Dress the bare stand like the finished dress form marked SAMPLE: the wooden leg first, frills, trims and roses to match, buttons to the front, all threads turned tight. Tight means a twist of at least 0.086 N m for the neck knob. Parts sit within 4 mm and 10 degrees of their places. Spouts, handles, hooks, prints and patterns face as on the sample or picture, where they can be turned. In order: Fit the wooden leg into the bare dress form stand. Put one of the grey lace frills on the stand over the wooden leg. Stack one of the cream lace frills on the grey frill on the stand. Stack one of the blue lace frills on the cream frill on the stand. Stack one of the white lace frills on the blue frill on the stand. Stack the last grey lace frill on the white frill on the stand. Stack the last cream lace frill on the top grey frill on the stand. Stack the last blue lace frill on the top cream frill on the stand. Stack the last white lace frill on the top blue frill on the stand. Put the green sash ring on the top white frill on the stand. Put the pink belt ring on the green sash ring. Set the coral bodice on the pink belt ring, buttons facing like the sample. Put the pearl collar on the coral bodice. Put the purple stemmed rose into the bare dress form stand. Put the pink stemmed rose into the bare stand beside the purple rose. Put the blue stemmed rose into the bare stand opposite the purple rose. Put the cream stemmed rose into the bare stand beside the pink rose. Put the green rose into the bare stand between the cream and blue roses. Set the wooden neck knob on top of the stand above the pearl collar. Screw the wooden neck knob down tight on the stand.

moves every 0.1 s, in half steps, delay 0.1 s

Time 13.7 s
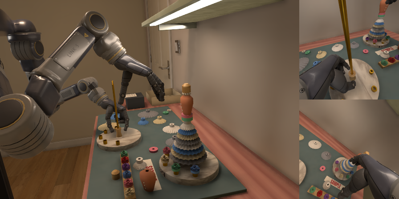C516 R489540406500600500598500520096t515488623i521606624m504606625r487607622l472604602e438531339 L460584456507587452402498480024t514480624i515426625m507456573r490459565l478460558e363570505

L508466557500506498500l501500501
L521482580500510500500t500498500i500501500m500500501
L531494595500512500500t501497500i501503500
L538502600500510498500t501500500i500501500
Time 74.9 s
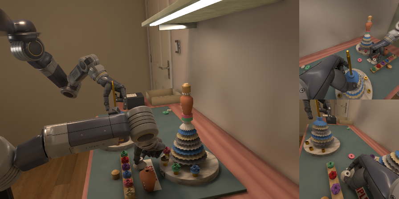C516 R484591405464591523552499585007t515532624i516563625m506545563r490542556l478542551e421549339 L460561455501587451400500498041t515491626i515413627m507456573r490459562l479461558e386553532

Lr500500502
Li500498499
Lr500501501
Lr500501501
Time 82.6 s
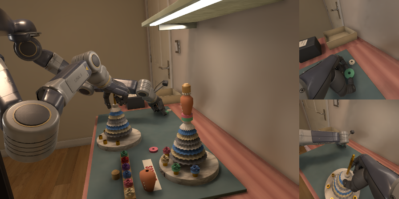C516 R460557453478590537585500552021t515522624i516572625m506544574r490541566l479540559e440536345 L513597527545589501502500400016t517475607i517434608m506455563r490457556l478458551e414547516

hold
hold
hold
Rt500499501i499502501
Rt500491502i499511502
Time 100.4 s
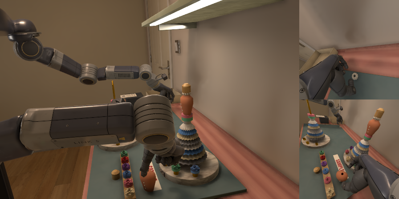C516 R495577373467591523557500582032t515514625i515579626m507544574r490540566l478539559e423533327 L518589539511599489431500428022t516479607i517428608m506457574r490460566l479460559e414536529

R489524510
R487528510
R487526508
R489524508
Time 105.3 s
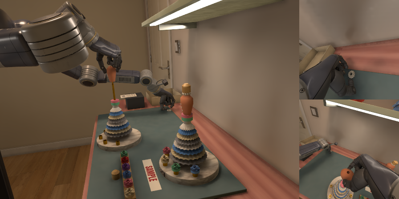C516 R460523453491591540598500522019t515522624i516568626m507546563r490543556l478542551e456496353 L518596538511599489431500428022t516479607i517428608m506457574r490460566l479460559e414538527

R498542498 L498510498t501495500i501505500
R498556498e495530493 L498502498i501505500
R498560498e494530489 L498498498500502500500i500505500
R498554498 Lt500498500i500505500e504494499
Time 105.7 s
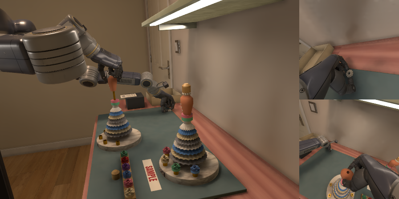C516 R460534453491591540598500522019t517522624i515568625m507546563r490543556l478542551e455502352 L519599538511599489431500427014t517474607i518433608m506457574r490460566l479460559e415538525

R496538501 Lt500498500i500505500
R496524501 Lt500497500i500505500
R498512498500498498500t499509498 Lt500500499i500501499
Rt499506499i501494499 Lt501497498i501503498m500500498r500500498l500500498
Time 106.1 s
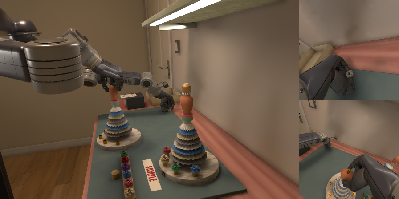C516 R460542453491591540598500522019t516522624i515568625m507546563r490543556l478542551e454506351 L519599538511599489431500428011t517473607i518437608m506457574r490460566l479460559e415538526

Rt500502500i500498500 Lm500500497r500500497
R498498500500502500500t501499500i500501500 Lt501495498i501505498m500500497r500500497l501500497
Rt501498500i500502500 Lt500496499m500500497r500500497
Rt500497500i500503500 Lm500500497r500500497l501499498
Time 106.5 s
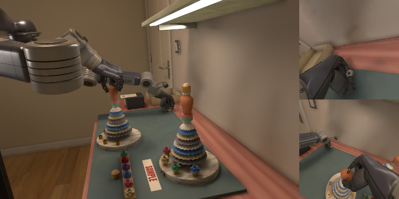C516 R460542453491591540598500522021t516521625i514569626m507546563r490543556l478542551e454507350 L518599538511599489431500428010t518472606i518436608m506457571r490460563l479460556e415538526

Rt500496500i500504500 Lm500500497r500500497l500500498
R498500498t499493500i500509500m500499505r500498504l500498504
Rt499495500m500498507r500499503l500499503 Lt499497498m500500497r500499497l500500498
Rm500498507r500498506l501498505
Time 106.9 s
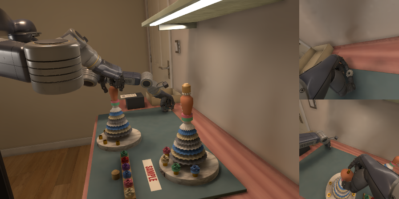C516 R460542453491591540598500522030t516515625i514577626m507545565r490542558l478541553e454507351 L519599538511599489431500428010t518471607i518436608m506457567r490460560l479460554e415538526

Rm500500506r500500504l501499503 Lm500500497l500499498
Rm499500504r500500504 L498496498m500499498r499499498
Rm499500503r500500502l500500502 L498490498
Rr500500502 L498484500
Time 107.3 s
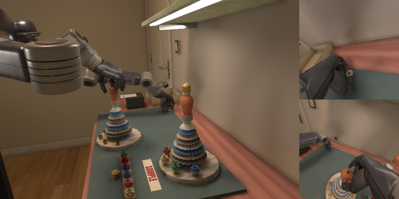C516 R460542453491591540598500522033t515514625i514579626m506544573r490541563l479539556e454507350 L519598538511599489431500428010t518471607i518436608m506456564r490459557l479459552e415538526

Rm500500501r500500502l500500502 L498482500m500499499r500498499l500499499
L498486498
Rr500499501l501500501
Rr500499501l501500501
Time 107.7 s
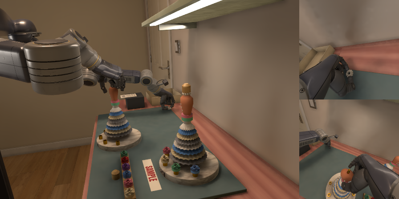C516 R460542453491591540598500522033t515514625i514579626m506543574r490541565l478539559e454507350 L519595538511599489431500428011t518471607i518436608m506455563r490457556l478458551e415537527

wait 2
R499480492 L498484498
R501462482 L495468497
R505456475498502500500 L488456490500504500500
R506462469496504501500 L481452476500510500500
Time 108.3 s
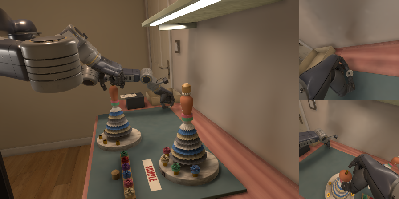C516 R461538452491591540598500522033t515514625i514579626m506543574r490540566l479539559e454505349 L518592538511599489431500428011t518471607i518436608m506455563r490457556l478458551e414537528

R514486456494508501500e483486466 L468446460500514500500e475504524
R524516442492512499500t500504500i501495500e473500455 L456444446500516500500e469506525
R531538431490516499500t500505500e467514450 L450442434500518500500e471508520
R534552425490518499500t499505500i500494500e462520449 L448442429500518502500e474508516
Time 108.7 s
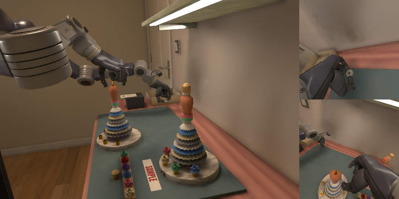C516 R464535442494593536599501516032t515514625i515578626m506543574r490540566l479539559e450502342 L512581530511599488424500435011t518471606i518436608m506455563r490457556l478458551e408538533

R537560422488518500500t500501500i500498500e459520451 L446444429500518502500e480504513
R537560422486518500500t500505499i500494499m500500499r500500499l500500499e460516457 L446446429500520502500e483502510
R537556422488518500500t500502500i500499500m500500501r499500500l500500501e460514461 L445446427498520502500e491498507
R537554422488518498500t500503499i500496499m500501500r500500499l500499500e461514465 L447446427498520500500e497496506
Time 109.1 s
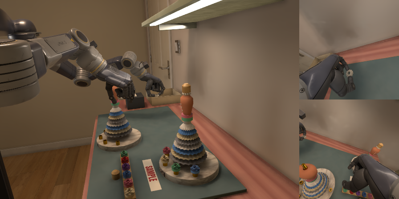C516 R473548425498596529600502502024t515519624i515573625m506543574r490540566l479539559e441506331 L500568514509599488416501446011t518471606i518436608m506455563r490457556l478458551e403539536

R536550424488518498500t500500501i500501500m500500501r500500501l500500501e466512471 L447444427500520500500
R532544429488516500500t500499500e470510476 L447446427500520502500
R524532444490512499500t500499500e480506485 L447446425498520502500
R517520461494508499500e487504492 L447446425498520502500
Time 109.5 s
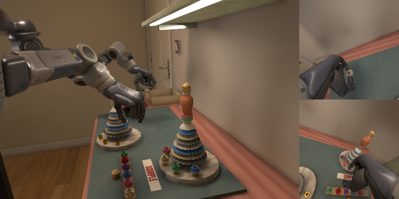C516 R481559408501598520599501489022t515521625i515572625m506543574r490540566l479539560e432509324 L489556498507599487409501459011t518471606i518436608m506455563r490457556l478458551e402538537

R508508483e496498499 L447446427500520500500
Rr500500499 L449446426500520500500
L449448424498520502500
L449450422498522502500
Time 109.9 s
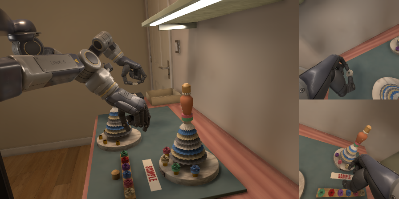C516 R484562402502598517599500485022t515521624i516572625m506543575r490540567l479539560e430509322 L477544482505599486404501473011t518471606i518436608m506455563r490457556l478458551e408534536

L449456422500522500500
L449460424500520500500e545468475
L456470431498516500500e538454486
L463480441498514500500e530444498
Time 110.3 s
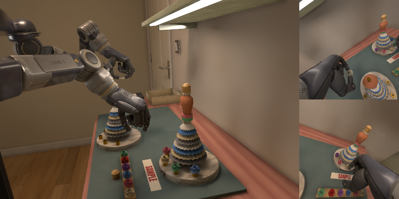C516 R484562402502598517599500485022t515521624i516572625m506543575r490540566l479539560e430509322 L466535465502599485401501489011t518471606i518436608m506455563r490457556l478458551e417528531

L472490456500512502500e522450501
R498500500 L480498471500508502500e514474498
L488502486
L495500497
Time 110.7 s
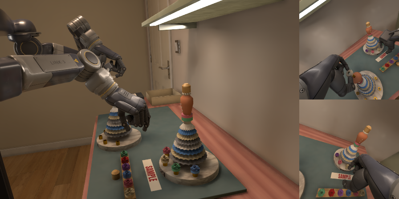C516 R484562402503598517599500485022t515521624i516572625m506543575r490540566l479539560e430509322 L460532454500599485400500497011t518471606i518436608m506455563r490457556l478458551e423518530

hold
hold
hold
hold
R496498503 L496500503
